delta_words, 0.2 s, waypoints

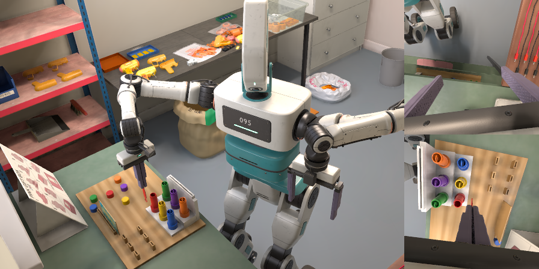R -315 1057 1142, -2 100 -1, -79 -2 -61, 2. L 254 975 908, 0 100 0, 79 0 -61, 128. Base. Camera 1259, -5 60 80, 100 9 0

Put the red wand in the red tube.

R right 17 up 7 away 32 tipaway 1 close 2 L right 0 B500500500
